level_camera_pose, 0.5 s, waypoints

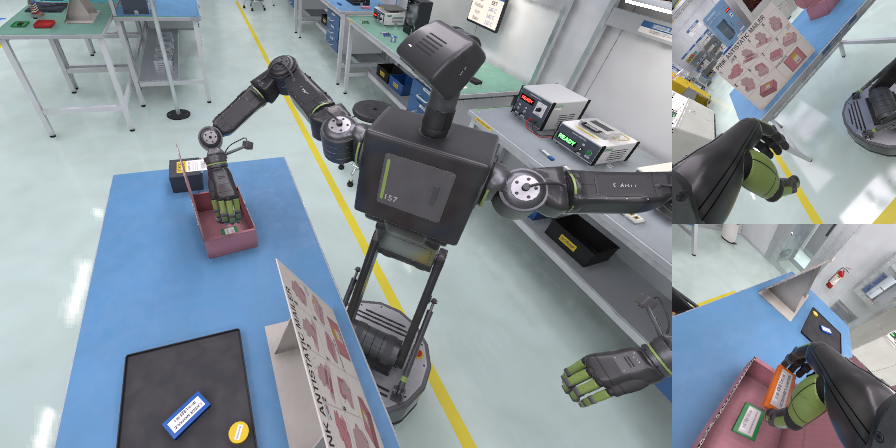R -263 725 821, 1 100 -1, 41 -1 -91, 65, tips 15 7 124, 21 87 125, 4 87 125, -13 86 121, -28 83 109. L 563 695 311, -1 100 -1, 100 1 5, 40, tips 15 -19 125, 21 -74 125, 4 -75 125, -12 -75 121, -28 -77 109. Base. Camera 855, 5 67 74, 100 -8 0
R434681455501600499541499409065t500500500i500500500m500500500r500500500l500500500 L641674328499600499600501505040t500500500i500500500m500500500r500500500l500500500 B500500500

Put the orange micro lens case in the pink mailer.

R424694471501600500535500406050t499519499i499489500m500494500r500498500 L641674328499600498600501504039i500501500
